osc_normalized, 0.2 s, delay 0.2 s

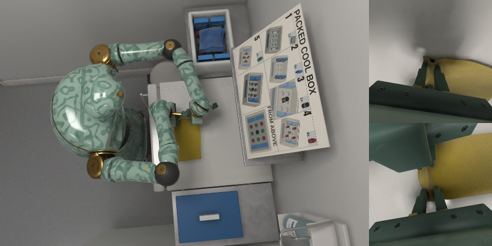R 452 -18 20, 35 2 -93, 4 -100 0, 18. L 521 -16 19, -17 -1 -98, 3 -100 0, 18. Base. Camera 470 -306 1277, 1 21 -98, 100 -5 0

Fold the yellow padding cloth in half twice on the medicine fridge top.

[0.001, 0.004, -0.001, 0.003, -0.005, 0.001, 0.80, 0.004, -0.001, 0.000, -0.004, -0.004, 0.000, 0.80, 0.000, 0.000, 0.000]
